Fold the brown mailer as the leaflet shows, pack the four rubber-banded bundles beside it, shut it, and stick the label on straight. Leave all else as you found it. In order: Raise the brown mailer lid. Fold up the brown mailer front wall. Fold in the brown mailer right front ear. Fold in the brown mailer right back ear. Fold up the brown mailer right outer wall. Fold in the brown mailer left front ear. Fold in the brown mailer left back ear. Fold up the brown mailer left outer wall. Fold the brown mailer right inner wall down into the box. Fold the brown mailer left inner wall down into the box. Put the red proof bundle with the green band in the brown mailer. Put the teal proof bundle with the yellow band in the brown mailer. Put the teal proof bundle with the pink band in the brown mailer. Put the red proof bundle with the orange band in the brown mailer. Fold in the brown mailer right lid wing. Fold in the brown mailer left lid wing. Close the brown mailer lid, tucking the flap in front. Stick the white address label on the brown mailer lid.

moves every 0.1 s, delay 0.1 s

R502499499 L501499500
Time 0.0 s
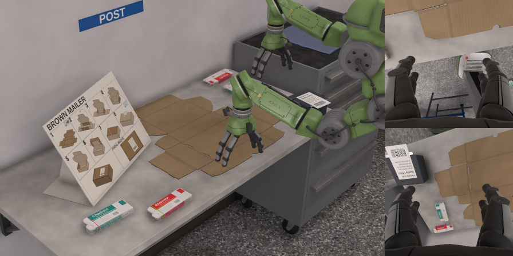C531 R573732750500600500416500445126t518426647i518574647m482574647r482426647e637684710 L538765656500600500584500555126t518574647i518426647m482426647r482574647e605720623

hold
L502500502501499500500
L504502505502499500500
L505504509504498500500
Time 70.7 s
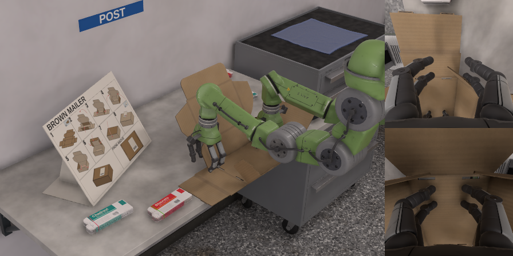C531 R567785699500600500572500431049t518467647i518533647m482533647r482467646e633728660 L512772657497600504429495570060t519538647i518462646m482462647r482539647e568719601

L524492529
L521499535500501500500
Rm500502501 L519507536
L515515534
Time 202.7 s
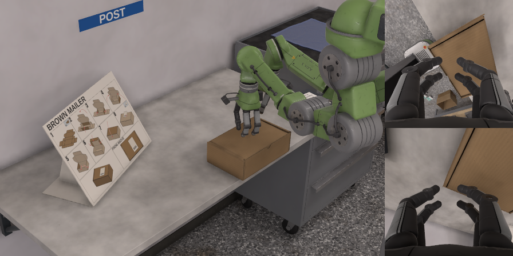C531 R561753718480595523468516407034t519475647i518525646m482525646r482476647e636716665 L544749669500600500472500596028t518523646i518479646m482478646r482522646e581698602

R529502485515480506500 Li500499500
R528501485514481506500
R520500490510487504500
hold
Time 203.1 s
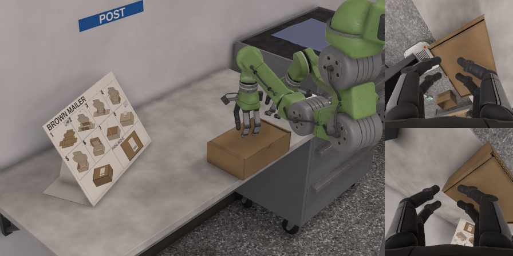C531 R572753712464587535493535406034t519475647i518525647m482525646r482475647e657723652 L543749669500600500472500596030t518523646i518477647m482477647r482522646e581698602

hold
hold
hold
hold
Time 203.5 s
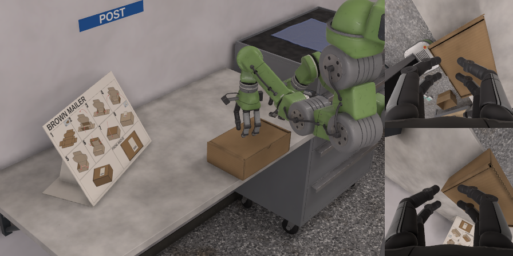C531 R573753711461585536497538408034t519475647i518525647m482525646r482475647e660724650 L543749669500600499471501596030t518523646i518477647m482477647r482522646e581698603

B500494496
B499482490
B499467482
B499455476
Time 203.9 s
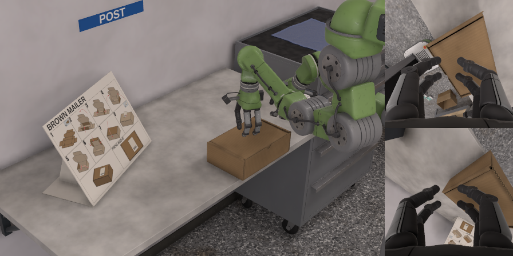C531 R576753713462585537496539408034t519475647i518525647m482525646r482475647e663724652 L545749671501600500473500596030t518523646i518477647m482477647r482522646e583698605

B498447471
B498444469
B498446470
B498453474
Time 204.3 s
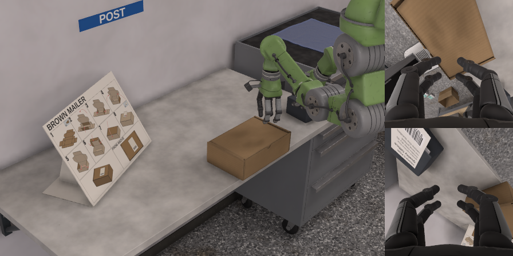C531 R601753734465585539488538408034t519475647i518525647m482525646r482475647e682724664 L568749694500600499480501598030t518523646i518477647m482477647r482522646e598698624

B498464480
L496500494501500499500 B499477487
L496500495
hold
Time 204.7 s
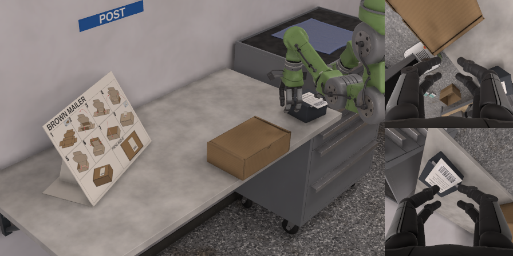C531 R622753747467585542483538409034t519475647i518525647m482525646r482475647e697724673 L586749710500600499486500599030t518523646i518477647m482477647r482522646e611698638

hold
hold
hold
hold
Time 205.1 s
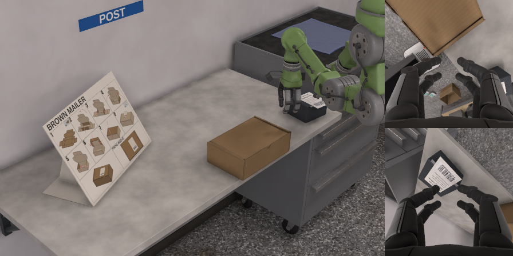C531 R620753746468585542483538409034t519475647i518525647m482525646r482475647e697724673 L584749709501600500486500599030t518523646i518477647m482477647r482522646e611698638

hold
hold
hold
hold
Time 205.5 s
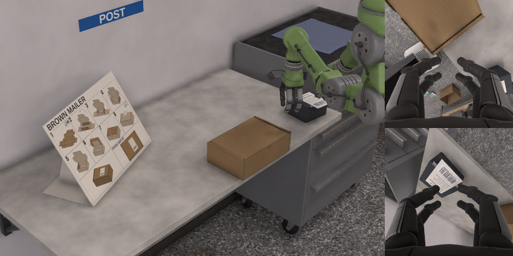C531 R621753747467585542483538409034t519475647i518525647m482525646r482475647e698724673 L585749710500600500486500599030t518523646i518477647m482477647r482522646e611698638

R503504496508495499500 L496494507500515499500
R508508495516491498500 L493487515500529499500
R511511494519489498500 L492483520500536499500
R511510495520489498500 L493484520499536498500
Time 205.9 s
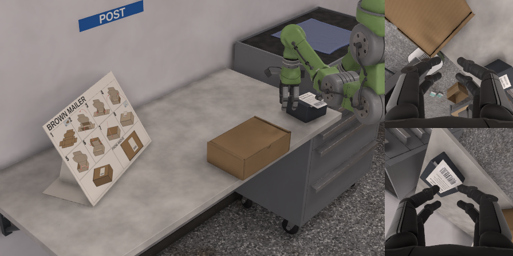C531 R622755746466581548489548413034t519475647i518525647m482525646r482475647e702724669 L583747713501600499506500600030t518523646i518477647m482477647r482522646e610695642

R510511495520488498500 L492484520500536498500
R509511495520488497500 L491484520500536498500
R509511494519488498500 L491485519500537499500
R509510494520489498500 L492485518500534499500
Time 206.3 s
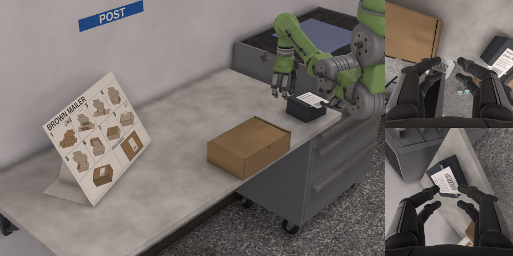C531 R626759745459566563505570429034t519475647i518525647m482525646r482475647e714725661 L580740721503600497555501584030t518523646i518477647m482477647r482522646e606687652

R510510495520489498500 L496490511500522499500
R510510495520488498500
R510511495520488498500
R509510495519489498500 L500500498501500500500
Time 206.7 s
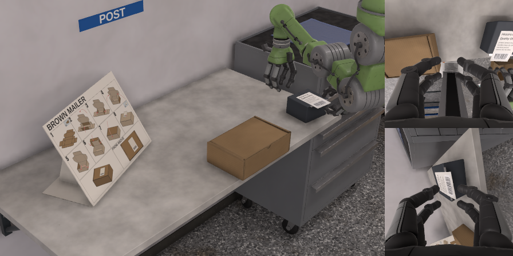C531 R630763744450549571517586453034t519475647i518525647m482525646r482475647e724723655 L578736727504600495579500561030t518523646i518477647m482477647r482522646e603681658

R505506496512493499500
hold
hold
R500499500500500500500
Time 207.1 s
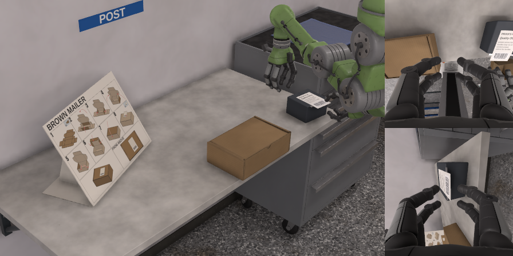C531 R632765742443537573523593471034t519475647i518525647m482525646r482475647e727722651 L578736726504600496579500561030t518523646i518477647m482477647r482522646e603681657

hold
hold
hold
hold
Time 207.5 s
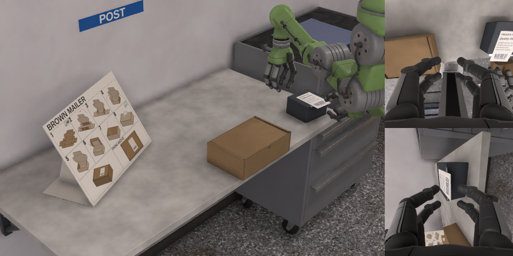C531 R632765743443537573523593471034t519475647i518525647m482525646r482475647e726722651 L578736726504600496579500561030t518523646i518477647m482477647r482522646e603681657

R496509506t500505500i500495500m500495500r500505500
R492516514
R490512516t500505500i500495500m500495500r500505500
R491504513t500505500i500495500m500495500r500505500
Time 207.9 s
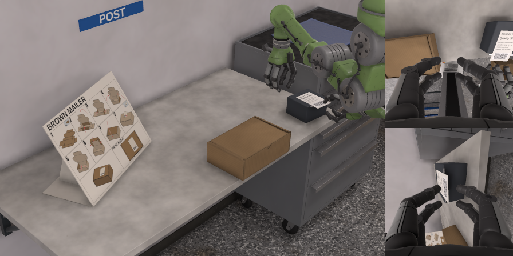C531 R630769745443537573523593471027t519478647i518522647m482522647r482478647e723724652 L578736726504600496579500561030t518523646i518477647m482477647r482522646e603681657

R492500510t500505500i500495500m500495500r500505500
R493500509t500505500i500495500m500495500r500505500
R495500505t500505500i500495500m500495500r500505500
Rt500505500i500495500m500495500r500505500
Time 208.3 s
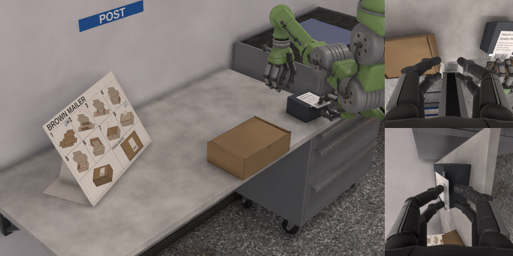C531 R627770751443537573523593471016t519484647i518516647m482516647r482484647e718726655 L578736726504600496579500561030t518523646i518477647m482477647r482522646e603681657

Rt500505500i500495500m500495500r500505500
Rt500505500i500495500m500495500r500505500
Rt500505500i500495500m500495500r500506500
Rt500501500i500495500m500495500r500506500
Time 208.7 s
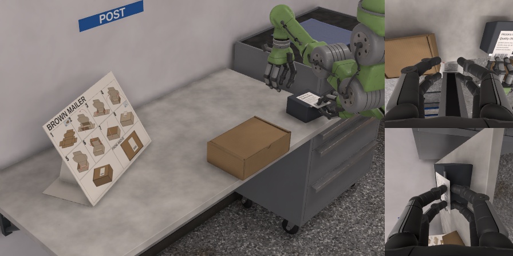C531 R626770751443537573523593471005t519490647i518511647m482511647r482489647e717726656 L578736726504600496579500561030t518523646i518477647m482477647r482522646e603681657

Ri500495500m500495500r500503500
R501500499t500512494i500485492m500485492r500516491
Rt500524486i500471481m500471481r500532479
R500499499t500532479i500462469m500461469r500542466
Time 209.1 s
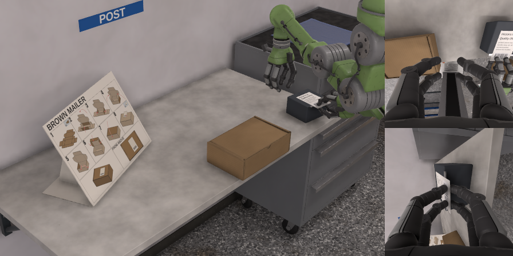C531 R626770751443537573523593471000t519492647i518506647m482506647r482492647e717726656 L578736726504600496579500561030t518523646i518477647m482477647r482522646e603681657

R501495498t500530480i500463471m500463471r500541468 L501499499
R502490497r500539470
R503483495t500528481
R505474493
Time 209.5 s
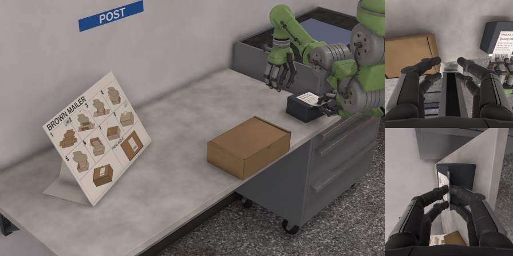C531 R626768751443537573523593471000t519495645i518505645m482504645r482494645e718726656 L578737727504600496579500561030t518523646i518477647m482477647r482522646e603681657

R506467491
R506463489
R501465484
R494470479500500500500
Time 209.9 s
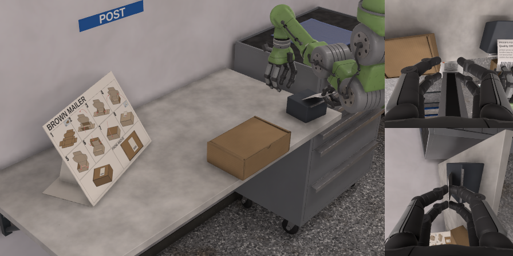C531 R628756748443538573523593470000t519495645i518504645m482504645r482494645e722722653 L578736726504600496579500561030t518523646i518477647m482477647r482522646e603681657

R483480474
R476488470
R471492468
R471493467
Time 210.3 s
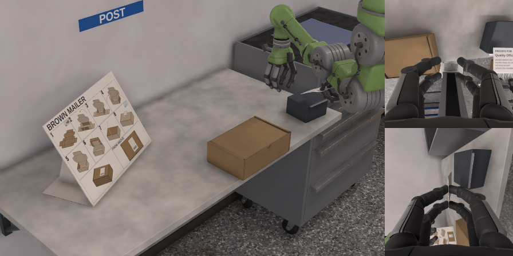C531 R622747738443538573523593470000t519495645i518504645m482504644r482494645e727722658 L578736726504600496579500561030t518523646i518477647m482477647r482522646e603681657

R471493466
R473494468
R483497479
R493498492m500464473
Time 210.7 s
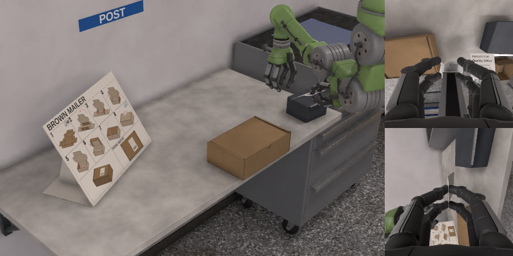C531 R611744725443537574523593470000t519495645i518504645m482504644r482494645e722724669 L578736726504600496579500561030t518523646i518477647m482477647r482522646e603681657

hold
hold
hold
hold
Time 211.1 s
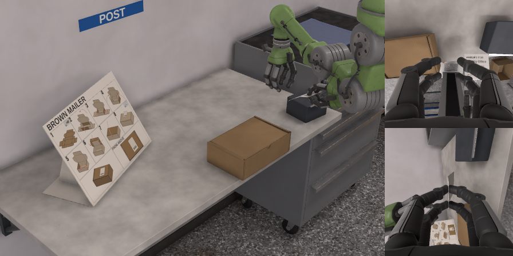C531 R609744723443538573523593470000t519495645i518504645m482504645r482494645e721724670 L578736726504600496579500561030t518523646i518477647m482477647r482522646e603681657

B500503501
B501512505
B502526511
B503540516
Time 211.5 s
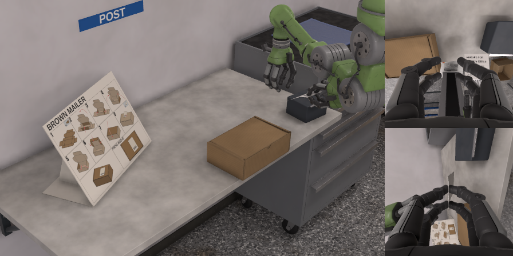C531 R608744722443538573523593470000t519495645i518504645m482504645r482494645e719724669 L577736726503600496579500562030t518523646i518477647m482477647r482522646e602681656

B503550520
B503557523
B503559524
B503558524
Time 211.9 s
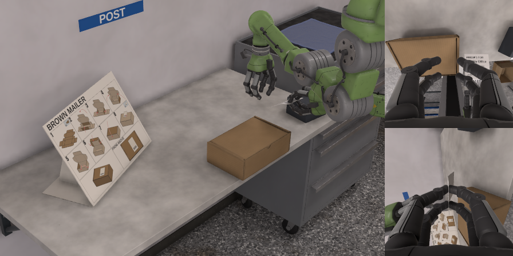C531 R586744707439538570525593472000t519495645i518504645m482504645r482494645e701725661 L554737709504600496575500566030t518523646i518477647m482477647r482522646e584681641

B503552521
B502543518
B502531513
B501518508
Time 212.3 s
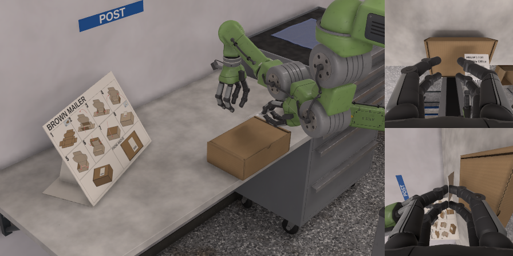C531 R562744688435538566527593474000t519495645i518504645m482504645r482494645e681724649 L531736687505600497571499570030t518523646i518477647m482477647r482522646e566681623

hold
hold
hold
hold
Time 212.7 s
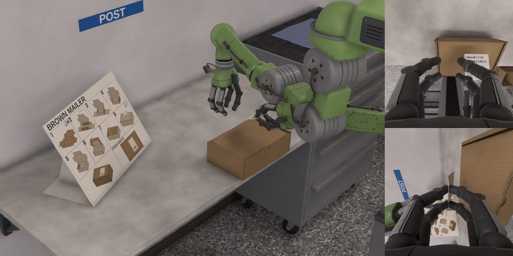C531 R558744684434538565527593474000t519495645i518504645m482504645r482494645e677724647 L527736683504600497570499571030t518523646i518477647m482477647r482522646e562681619

hold
Rm500465474r500539469
hold
hold
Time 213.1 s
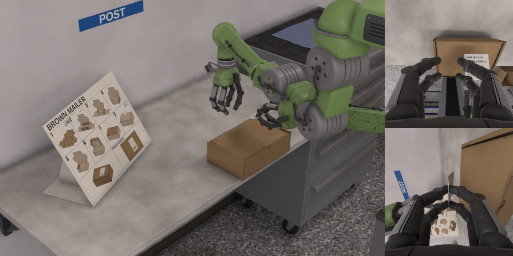C531 R559744685434538565527593474000t519495645i518504645m482504645r482494645e677724647 L528736684504600496570500571030t518523646i518477647m482477647r482522646e562681619

hold
L502499500
L503500501
R500502501 L511504508
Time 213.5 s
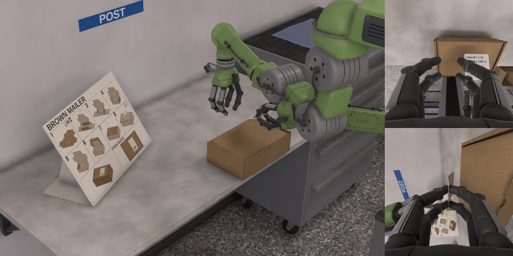C531 R558744685434538565527593474000t519495645i518504645m482504645r482494645e677724647 L527736684504600496570500571030t518523646i518477647m482477647r482522646e562681619

R498506503 L522509517
R498508505 L529512523
R499509506 L531512525
R499509506 L531512525
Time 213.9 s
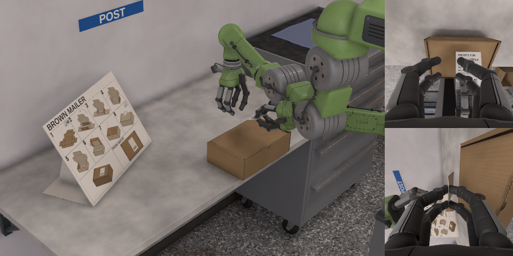C531 R558746686434538565527593474000t519495645i518504645m482504645r482494645e676725646 L535740690504600496570500571030t518523646i518477647m482477647r482523646e565683623

R499508506 L529511523
R499504503 L520507515
hold
hold
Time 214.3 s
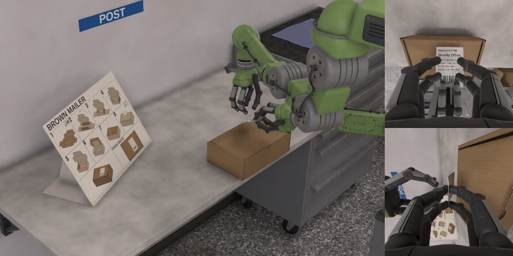C531 R557749689434538565527593474000t519495645i518504645m482504645r482494645e676725645 L546744700504600496570500571030t518523646i518477647m482477647r482523646e568684629

hold
hold
L500499499500500501500
hold
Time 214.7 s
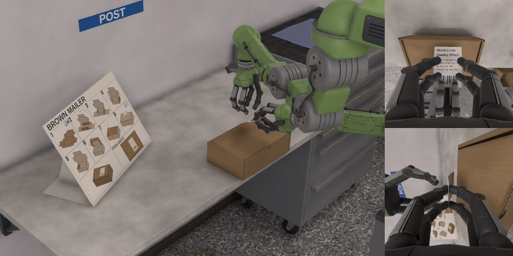C531 R557749688434538565527593474000t519495645i518504645m482504645r482494645e676725645 L546744699504600496570500571030t518523646i518477647m482477647r482523646e568684629

R500499499
hold
hold
hold
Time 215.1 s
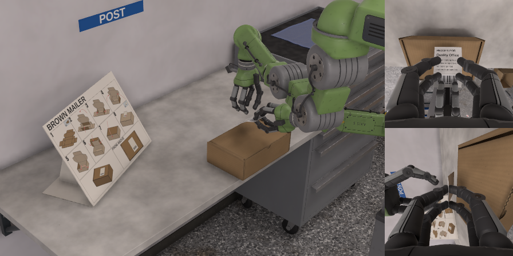C531 R557749689434538565527593474000t519495645i518504645m482504645r482494645e676725645 L546744700503600496570500571030t518523646i518477647m482477647r482523646e568684629

R501507495499500499500 L502503493
R503514492498500498500 L505508489500500499500
R504517492494500494500 L505513490
R504515494491500491500 L503516494
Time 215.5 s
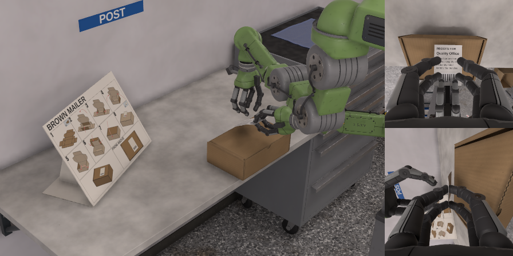C531 R557752687434540564528592472000t519495645i518504645m482504645r482494645e676725646 L547746698504600496570500571030t518523646i518477647m482477647r482523646e569686627

R504513495489500489500 L503519496
R503513496489500489500 L503522497
R502512497489500489500 L502524497
R502510497490500489500 L501525498
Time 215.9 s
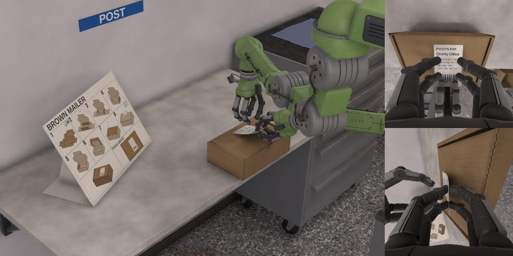C531 R559759685441557558540582460000t519495645i518504645m482504645r482494645e673725645 L548754696504600496570500571030t518523646i518477647m482477647r482523646e570690625

R501505497493499493500 L501523498
R501501498 L501519499
L501514498
L501509499
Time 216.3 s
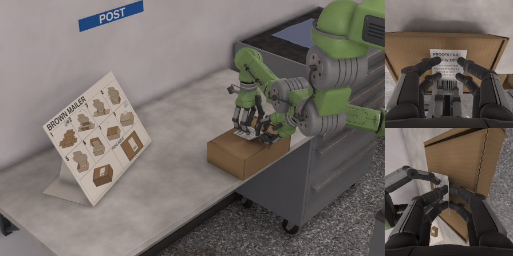C531 R560762684447568551549573452000t519495645i518504645m482504645r482494645e669725645 L548764696504600496570500571030t518523646i518477647m482477647r482523646e570694625

L501506498
hold
L500506498i500500501
hold
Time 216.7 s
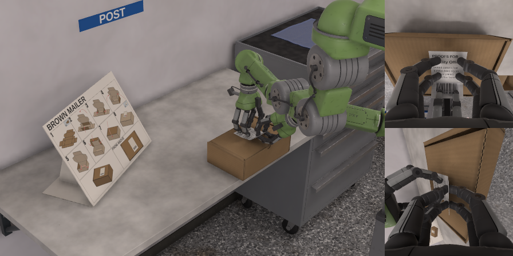C531 R560762684447568551549573453000t519495645i518504645m482504645r482494645e669725644 L548765696504600496570500571030t518523646i518477646m482477646r482523646e570695625

Rt500522487i500471481m500472483r500532479 Li500501500m500501500r500499500
R500498499t500508496i500489495m500490495r500512494 Lt500496499i500506499m500507499r500494499
R500497500t500499500i500501500m500501500r500499500 Lt500493498i500510497m500510497r500490497
R499497500t500499500 Lm500510497
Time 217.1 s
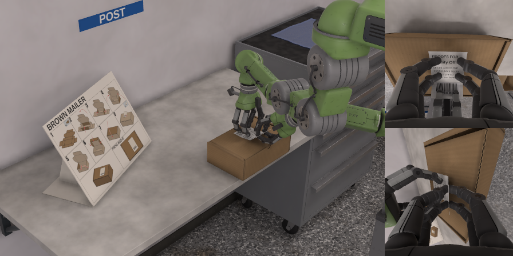C531 R560762684447568551549573453000t519494646i518505645m482505645r482494646e669725644 L548765696504600497570500571027t518522646i518479645m482480646r482520646e570695625

R499498500t500499500i500502500m500501500r500499500 Lt500495499i500505499m500504499r500496499
R499498500499500499500t500498500i500502500m500501500r500499500 Lt500499501i500499501m500499501r500502501
R499498500t500494500i500506500m500506500r500495500 Lt500505502i500491503m500491503r500509503
R499498500t500490500i500513500m500512500r500489499 Lt500506503i500490503m500490503
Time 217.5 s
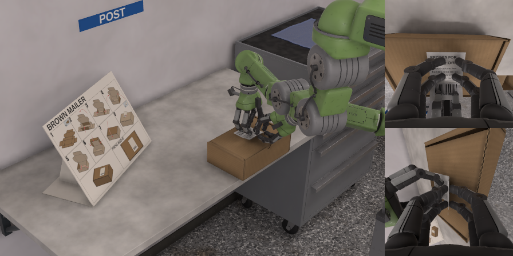C531 R560761685448569550549572452000t519491646i518507645m482507645r482491646e669725644 L549765697504600497570499571018t518519645i518485644m482486644r482515644e570695625

R499498500i500514501m500511501r500491500 Lt500506503i500490503m500490503
Rt500495501i500512501 Lt500506503i500491503m500493502r500503501
Rt500498501i500508501r500497501 Li500492502m500494501
Lt501506501i500492502r500501500
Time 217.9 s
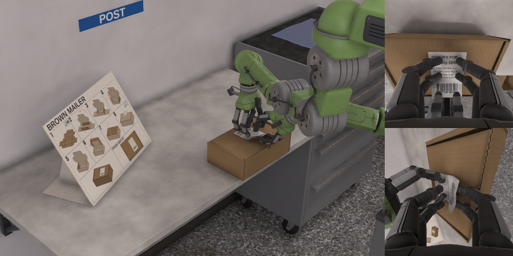C531 R559761685448569550549572452023t519482646i518521646m482519646r482482646e668725644 L548765696504600498570499571025t518521646i518480646m482477647r482522647e570695625

Rt500499500 Lt501507502i500492503
R501499498i500501500
R503497497 Lt500506502i500492503
R505495495i500499500m500499500 Lt500506501m500499500
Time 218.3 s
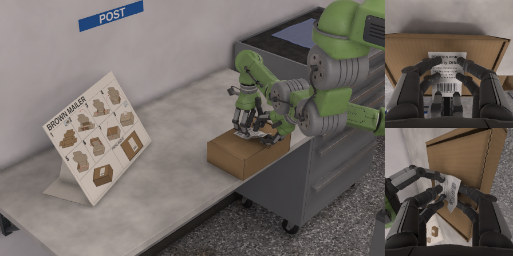C531 R559761685448569550549572452026t519481647i518523647m482520647r482481647e668725644 L548764696504600497570499571028t519523647i518479646m482475647r482523647e570695625

R507495493i500498500 Li500491502
R507496493i500497500 Lm500501500
R506498494i500497500 Lm500502500
R507497492i500497500 Lt500504501i500490502m500503500
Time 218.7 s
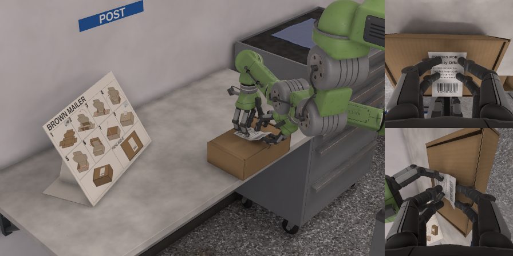C531 R562759683448569550549572452024t519481647i518521647m482519647r482481647e670724645 L548765696503600497570500571030t519524647i518478646m482475647r482523647e570695625

R514493485 Lm500502500
R520491480501500501500
R515493485 Lt500503501i500490503
R506497494
